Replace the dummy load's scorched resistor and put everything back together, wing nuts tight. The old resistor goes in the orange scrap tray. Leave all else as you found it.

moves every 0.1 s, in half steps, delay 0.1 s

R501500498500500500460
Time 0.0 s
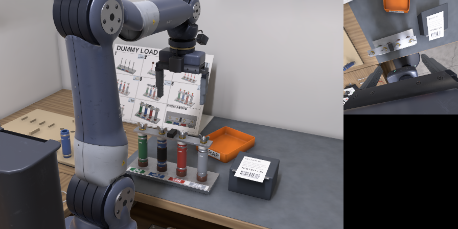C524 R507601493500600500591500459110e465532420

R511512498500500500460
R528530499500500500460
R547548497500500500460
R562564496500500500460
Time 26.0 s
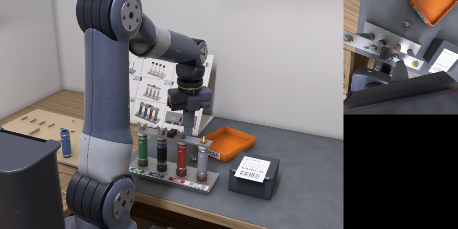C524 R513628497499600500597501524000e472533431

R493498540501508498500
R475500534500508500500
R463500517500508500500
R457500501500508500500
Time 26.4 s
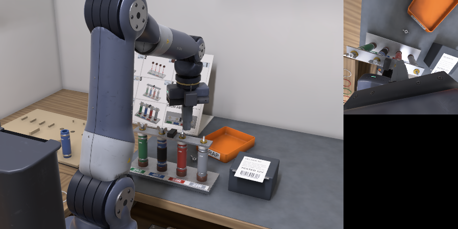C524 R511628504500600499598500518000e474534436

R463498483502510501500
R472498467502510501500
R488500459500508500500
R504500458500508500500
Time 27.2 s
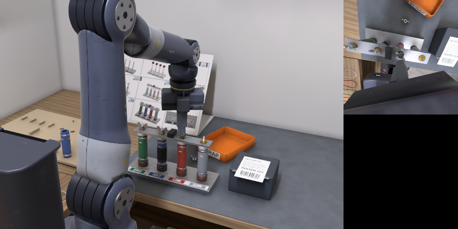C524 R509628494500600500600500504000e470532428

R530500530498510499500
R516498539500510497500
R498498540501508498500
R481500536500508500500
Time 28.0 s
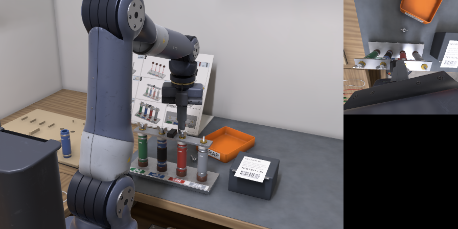C524 R507628504500600500600500491000e473534436

R484498461500508500500
R499500457500510500500
R518500461499510502500
R533500472500508500500
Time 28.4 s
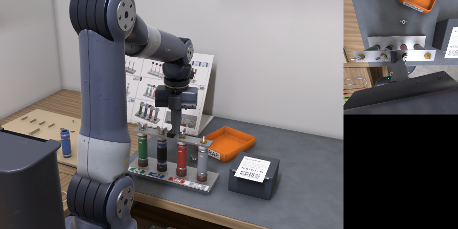C524 R505628497500600500599500484000e469533429

R542500491500508500500
R542498506500510500500
R534498525500510500500
R521498535498508499500
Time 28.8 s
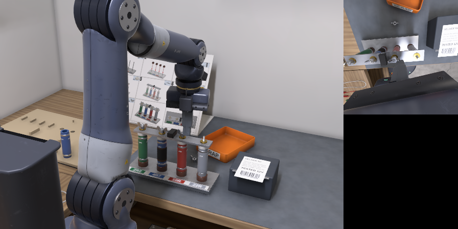C524 R513627496499600500597501477000e471533430

R502500541498508499500
R484500538500510500500
R469500525503510500500
R460498510503508500500
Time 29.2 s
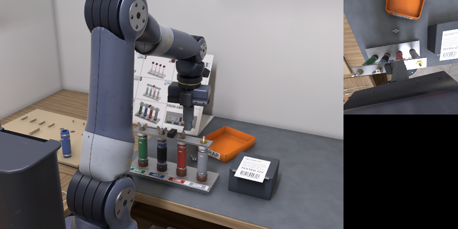C524 R512627504500600499596500471000e474534436

R458498494500508500500
R465500477500508500500
R480500463502510501500
R495500456500510503500
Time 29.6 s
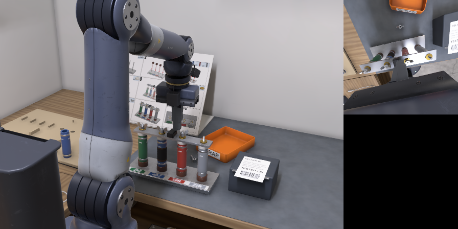C524 R505627502500600500594500465000e471533433

R514500458499508502500
R529500467498508499500
R539500484
R543498502
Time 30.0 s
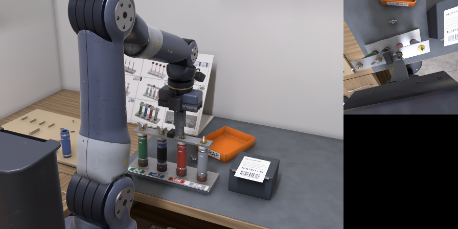C524 R508627494500600500591500459000e469532428

R536498522
R525498531500500500518
R507488520
R491478506
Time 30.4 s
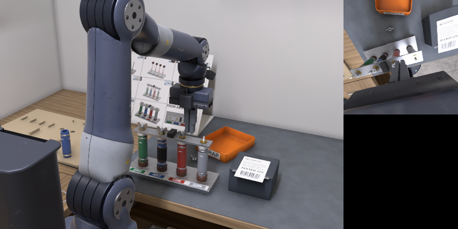C524 R514627499500600500591500459007e473533433

R476482499
R470492500
R480498500
R493498500
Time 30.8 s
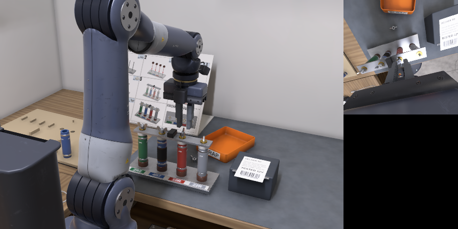C524 R510624499500600500591500459018e471533431

hold
hold
R500514500500486500500
R500528500500472500500
R501528498500472500500
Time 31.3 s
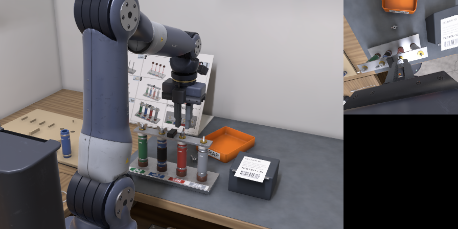C524 R509625500500600500593500463018e471533431

R501520498500478500500
R501512498500486500500
hold
hold
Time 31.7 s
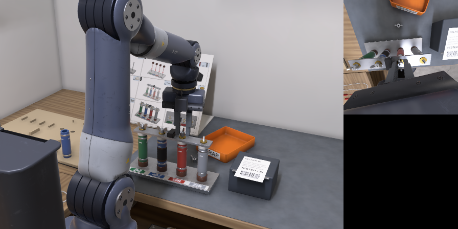C524 R509630500500600500598500479018e472533433

R500498500500500500482
hold
hold
hold
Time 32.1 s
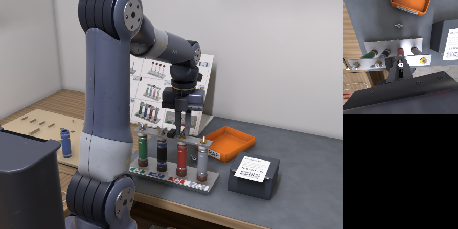C524 R509630500500600500598500479013e472533433

hold
R501496498
R501492498
hold
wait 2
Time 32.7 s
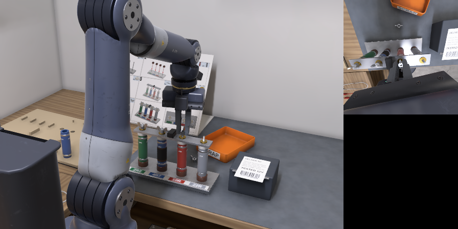C524 R509629500500600500598500479013e472533433

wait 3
R500498497
hold
hold
R501500498
R501498498
R501484498
R500468500500502500500
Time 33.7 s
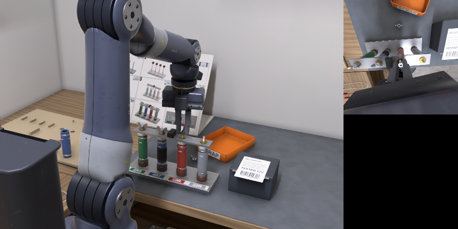C524 R509629500500600500598500479013e472533432

R493460517500512500500
R483462537502526501500
R475480554500544500500
R472500561500556500500
